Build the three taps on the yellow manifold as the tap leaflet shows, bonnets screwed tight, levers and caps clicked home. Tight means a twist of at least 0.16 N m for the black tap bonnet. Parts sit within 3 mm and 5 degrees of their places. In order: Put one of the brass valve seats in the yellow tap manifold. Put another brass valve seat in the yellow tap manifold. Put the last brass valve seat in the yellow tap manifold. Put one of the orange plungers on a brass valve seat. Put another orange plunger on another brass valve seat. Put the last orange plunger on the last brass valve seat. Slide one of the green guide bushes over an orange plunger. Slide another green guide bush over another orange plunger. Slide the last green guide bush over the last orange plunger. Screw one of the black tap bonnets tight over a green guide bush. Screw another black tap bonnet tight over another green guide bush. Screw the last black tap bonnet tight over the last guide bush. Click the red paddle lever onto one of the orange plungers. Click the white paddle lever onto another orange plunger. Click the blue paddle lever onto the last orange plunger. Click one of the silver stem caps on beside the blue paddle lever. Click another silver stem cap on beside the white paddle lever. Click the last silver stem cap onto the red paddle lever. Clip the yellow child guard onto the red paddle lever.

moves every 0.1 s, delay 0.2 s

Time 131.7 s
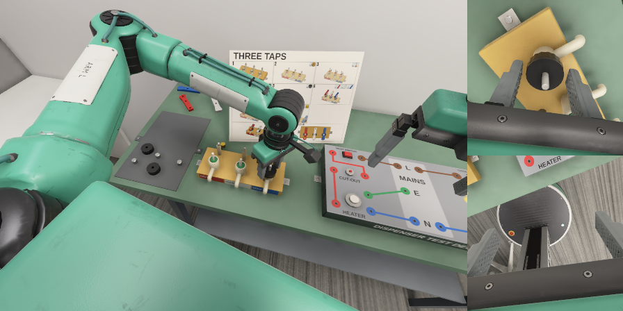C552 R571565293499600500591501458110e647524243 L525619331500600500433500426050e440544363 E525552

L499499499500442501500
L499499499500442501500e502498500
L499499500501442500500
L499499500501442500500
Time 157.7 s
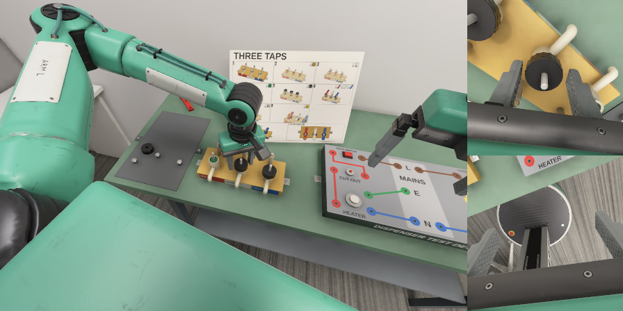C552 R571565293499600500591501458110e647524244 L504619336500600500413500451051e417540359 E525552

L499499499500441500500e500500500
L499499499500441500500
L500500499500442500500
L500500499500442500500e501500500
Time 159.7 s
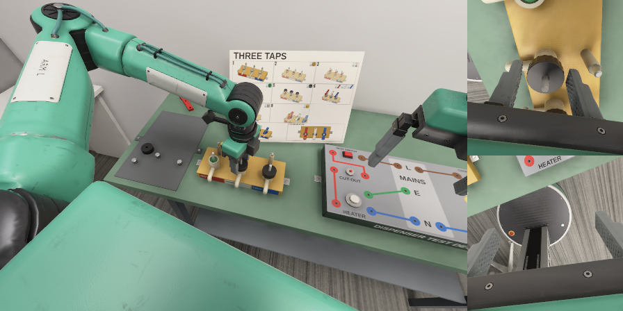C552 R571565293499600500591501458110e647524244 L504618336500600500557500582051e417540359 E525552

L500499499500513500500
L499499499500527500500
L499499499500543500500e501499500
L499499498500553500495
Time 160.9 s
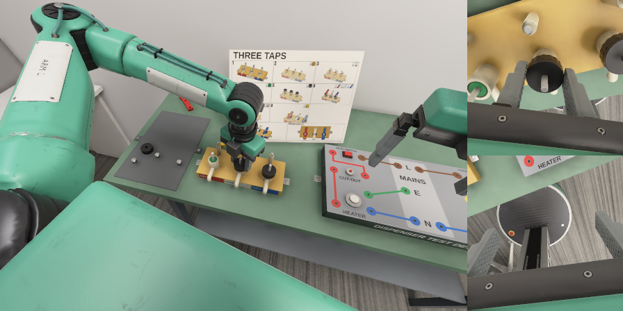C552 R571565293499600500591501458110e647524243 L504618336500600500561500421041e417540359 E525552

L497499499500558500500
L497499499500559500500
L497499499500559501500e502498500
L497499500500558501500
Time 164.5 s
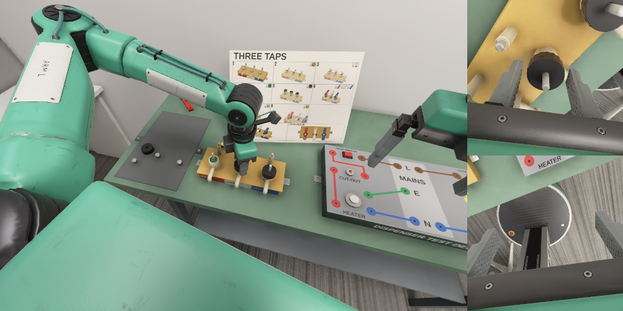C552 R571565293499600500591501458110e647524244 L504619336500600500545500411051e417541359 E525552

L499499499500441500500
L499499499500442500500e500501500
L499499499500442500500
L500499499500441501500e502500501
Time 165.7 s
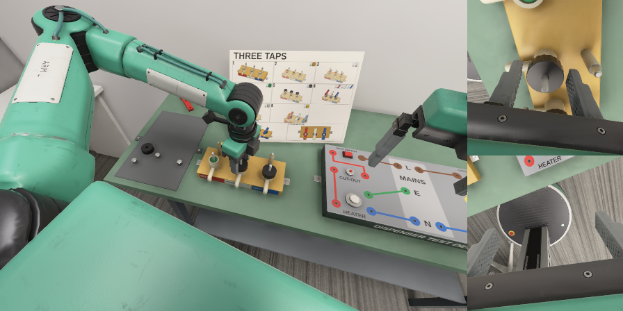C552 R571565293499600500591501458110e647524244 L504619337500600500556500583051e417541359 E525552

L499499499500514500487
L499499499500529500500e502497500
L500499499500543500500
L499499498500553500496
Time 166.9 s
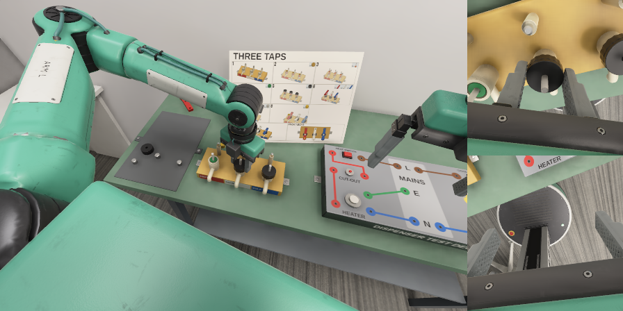C552 R571565293499600500591501458110e647524243 L504619336501600500561500420040e417541359 E525552

L497499499500558501500
L497499499500559501500e500500501
L497499499500559500500
L497499500500558500500e502498499
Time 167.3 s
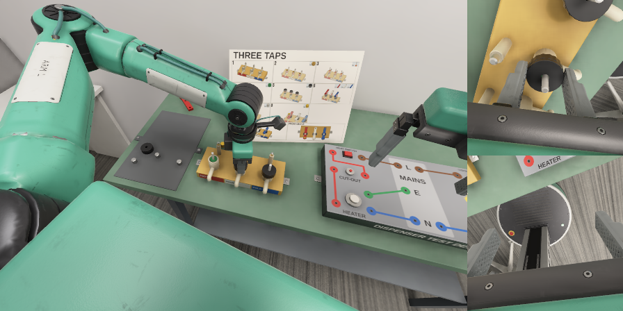C552 R571565293499600500591501458110e647524244 L504619336501600500478500402040e417541359 E525552

L497499500500559501500
L498499500500559501500
L498499500500559501500e501499501
L498499500500559500500
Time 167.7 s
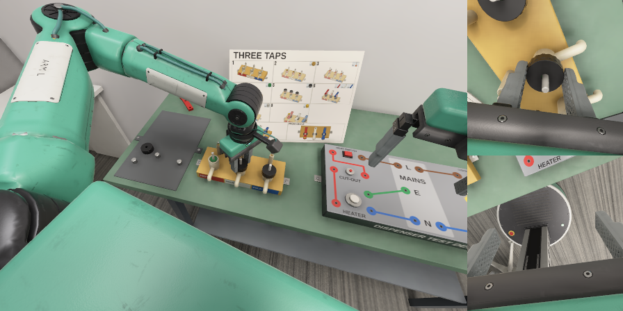C552 R571564293499600500591501458110e647524244 L504619336501600500412500453040e417541359 E525552

L498499500500559500500e501498500
L498499500500559500500
L498499500500559500500
L498499500500558500500e500499500
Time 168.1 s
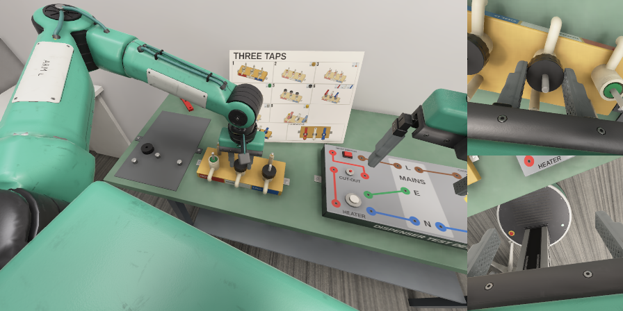C552 R571565293499600500591501458110e647524244 L504620336500600500407500538040e417541359 E525552

L498499500500558500500
L498499500500557500500
L498499500500548500500e499500500
L499499500499534500510
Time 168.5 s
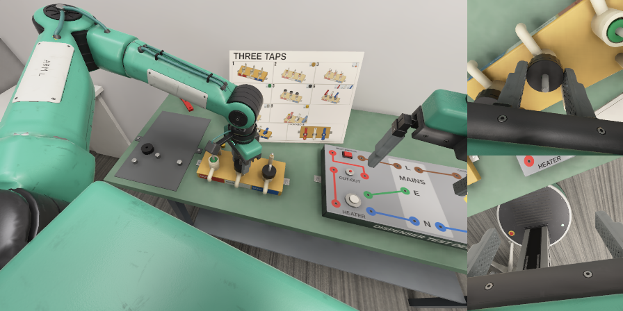C552 R571565293499600500591501458110e647524244 L504620336500600500467500595040e417541359 E525552

L499498500500507500500
L499498500500481500500
L499499499500460500500e501499500
L499500499500448500500
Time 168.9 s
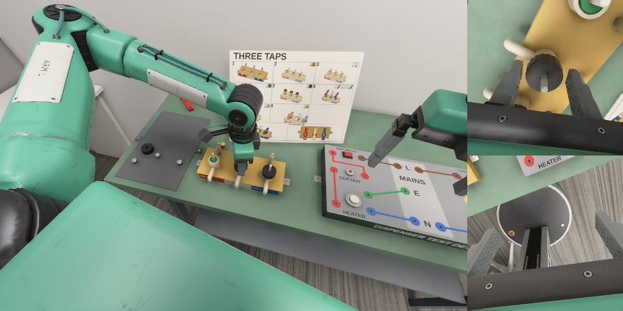C552 R571565293499600500591501458110e647524244 L504619337500600500482500598050e417541359 E525552

L500499499500443500500e501499500
L500499499500442500500
L500499499501443500500
L499500499501443501500e501500501
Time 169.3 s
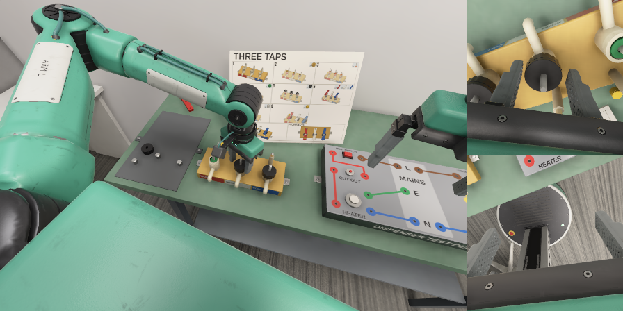C552 R571565293499600500591501458110e647524244 L504619337500600500416500555050e417541359 E525552

L499500499500442501500
L500499499500442500500
L500499499501443500500e502499500
L500499499501443500500
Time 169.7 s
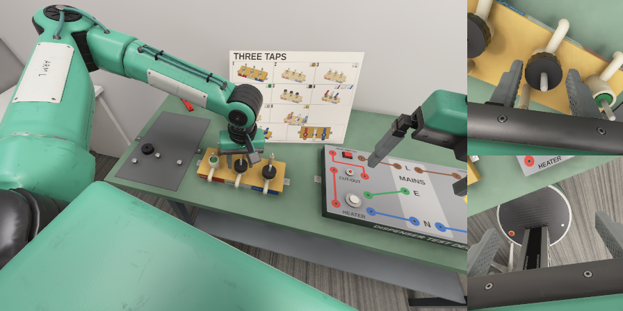C552 R571565293499600500591501458110e647524244 L504620337500600500404500473050e417541359 E525552

L500499499500443500500
L499499499500442500500e500500500
L499499499500442500500
L500499499500442500500
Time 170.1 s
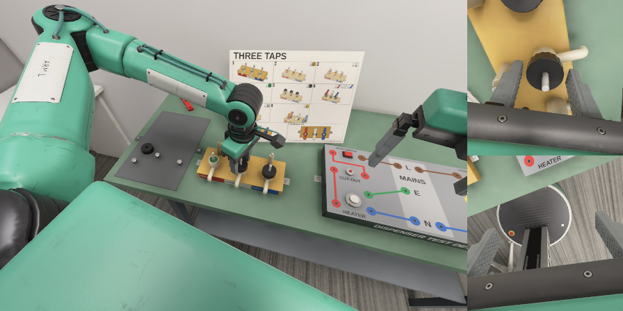C552 R571565293499600500591501458110e647524244 L504619337500600500457500410050e417541359 E525552

L500500499500443500500e502501500
L499500499500443500500
L499499499500442500500
L499499499500444501500e501501501
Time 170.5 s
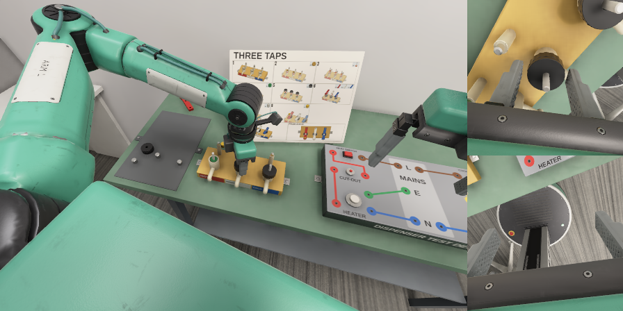C552 R571564293499600500591501458110e647524243 L504619336500600500540500408050e417541359 E525552

L500499499500453501500
L500499499501467500485
L500500499501493500500
L499499500500519500500e501498500
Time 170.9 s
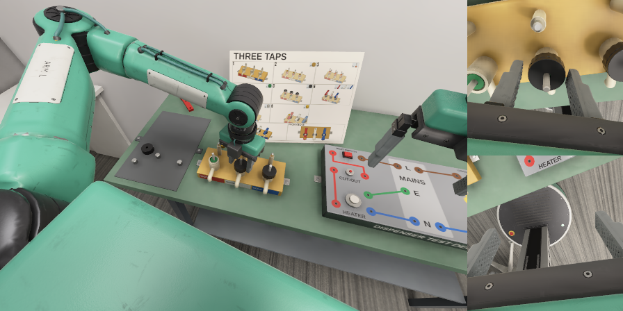C552 R571565293499600500591501458110e647524244 L504619336500600500589500454041e417542359 E525552

L499499500500539500500
L499499500500550500500
L499499500500555500494e500499500
L499499500500555500500
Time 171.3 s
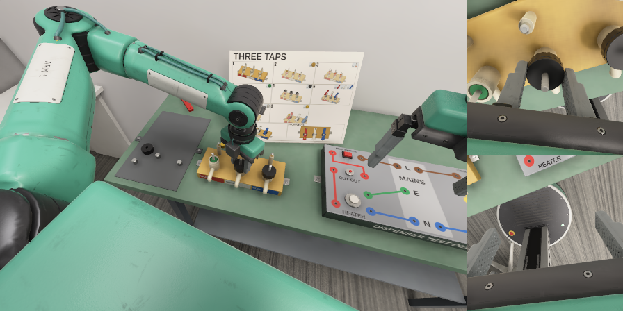C552 R571565293499600500591501458110e647524244 L504620336500600500558500418040e417542359 E525552

L499499500500555500500e501499500
L499499500500555500500
L499499499499555500500e501498500
L499499499499555500500
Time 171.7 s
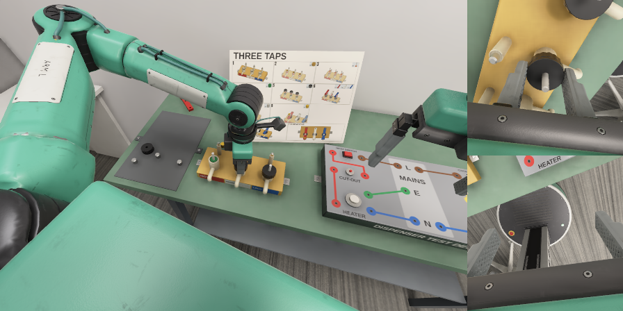C552 R571565293499600500591501458110e647524244 L504619336500600500480500402040e417541359 E525552

L499499499499555500500
L499499499499555500500e502500500
L499499499500555500500
L499499499500555500500
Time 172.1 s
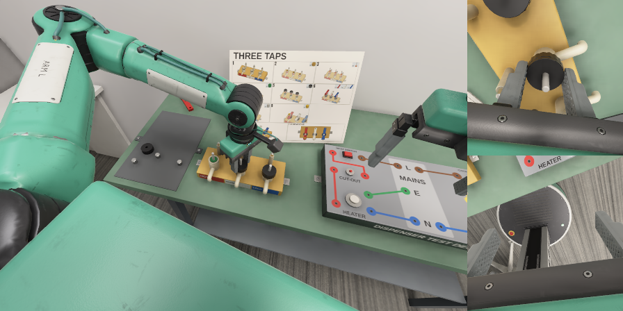C552 R571565293499600500591501458110e647524243 L504619336500600500415500448040e417541359 E525552

L498499499500555500500e500499500
L498499499500555500500
L498499499500556500500e500498500
L498499499500554500500
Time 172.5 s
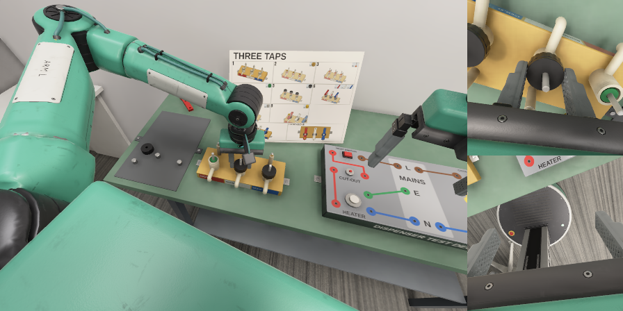C552 R571565293499600500591501458110e647524243 L504620337500600500404500526040e417541359 E525552

L498499499500545500500
L498499499500533500500
L498499499500520500500
L498499499500509501490
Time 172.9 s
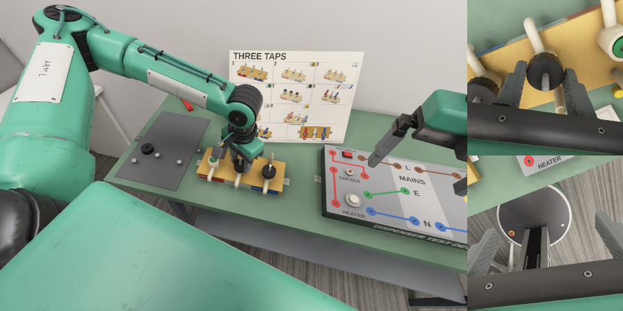C552 R571565293499600500591501458110e647524244 L504620336500600500439500579042e417541359 E525552

L498499500
hold
L498499500500501500504
hold
hold
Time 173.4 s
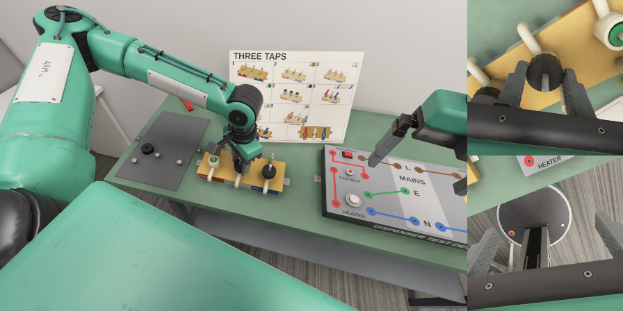C552 R571565293499600500591501458110e647524244 L504620336500600500445500583041e417541359 E525552

L499499499500500500500
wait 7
L499499499500500500510
L499499499500500500509
hold
hold
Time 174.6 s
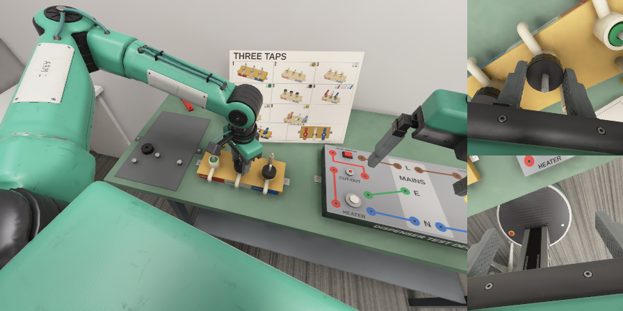C552 R571565293499600500591501458110e647524244 L504620336500600500445500583050e417541359 E525552

L500498499
L500491500
L499484500
L499478499
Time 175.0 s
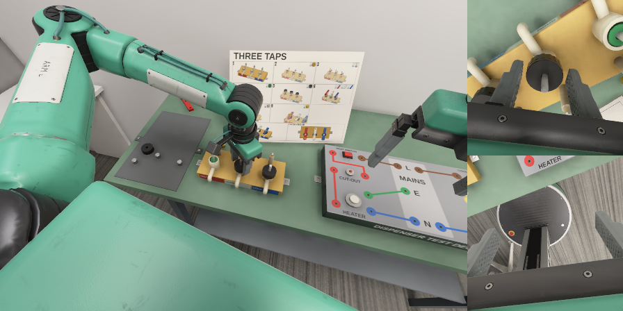C552 R571565293499600500591501458110e647524243 L504618336500600499445500583050e417541359 E525552

L498475499
L495477501500496500500
L488481503500489500500
L478487506500479500500e475495490
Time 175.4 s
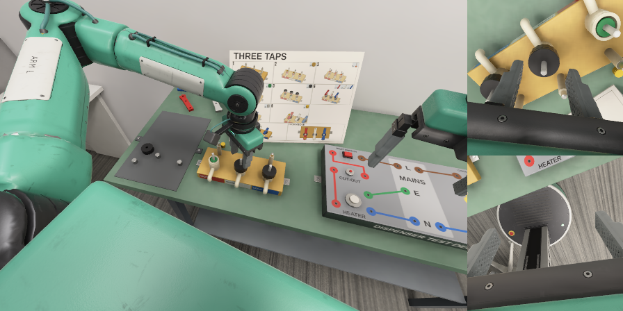C552 R571565293499600500591501458110e647524244 L503609337500600500443500582050e414537357 E525552

L469491510501471500503e466498486
L460496513500464500500e457502480
L454501515500459501500
L452505516500458501500
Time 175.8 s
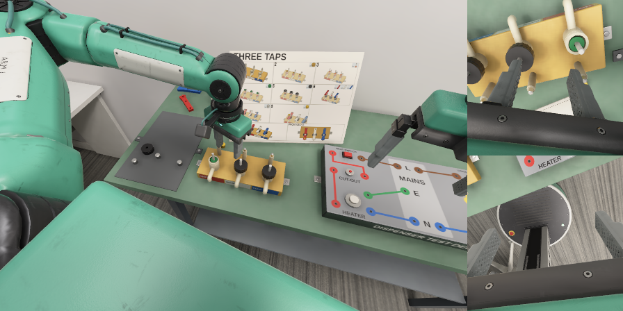C552 R571565293499600500591501458110e647524244 L491605341500600500415500553053e399536351 E525552

L451507516500457500500
L451510515500457500500
L452513515500458501500
L452515516500458501500
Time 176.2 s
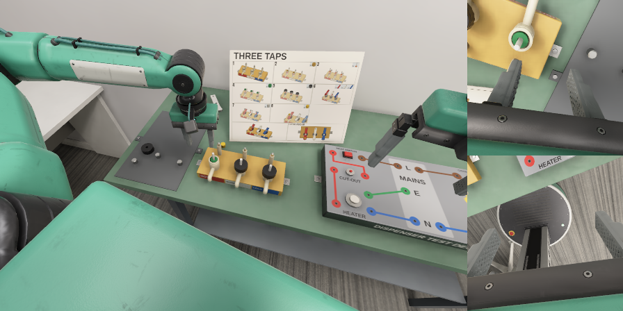C552 R571565293499600500591501458110e647524244 L470608348501600499400501491053e378543337 E525552

L452516516501457501500
L452517515501457501500
L452517516500458501500
L452517516500458500500
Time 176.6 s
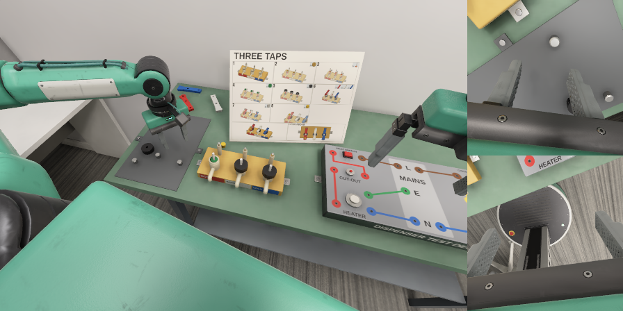C552 R571565293499600500591501458110e647524244 L449615355500600500425500433053e363551321 E525552

L454516515500458500500
L459515513500462501500
L467513511500468501500
L478511507501478501500
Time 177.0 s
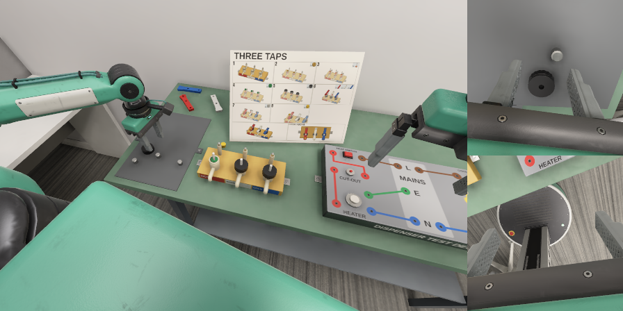C552 R571565294499600500591501458110e648524244 L429623362500600499477499403053e355556307 E525552

L487509504501487500500
L495505501500494500500
L499502500
hold
